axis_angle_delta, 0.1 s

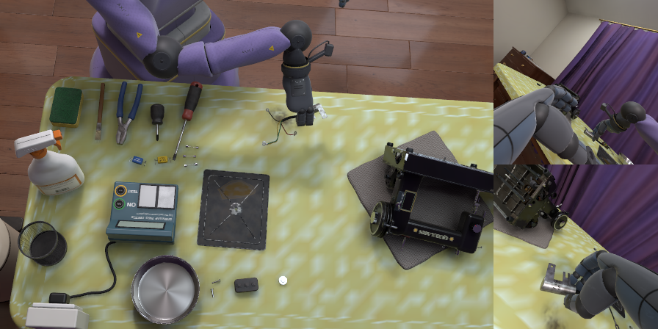R 619 -38 98, 8 5 -100, 78 -62 3, 13, tips 16 25 105, 26 54 106, 7 54 106. L 439 206 163, 26 -96 -4, -94 -25 -22, 83, tips 17 11 104, 26 -92 107, 7 -92 107. Camera 884 -592 1302, -20 28 -94, 68 73 7

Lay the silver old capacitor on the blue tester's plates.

right position: 0.1 -0.1 0.4; gripper: 0.1; thumb: 0.2 0.7 -0.2; index: 0.0 -0.5 -0.2; middle: 0.0 -0.2 -0.1
left position: 0.0 0.0 0.0; rotation: 0.54 -0.81 -0.25 0.1
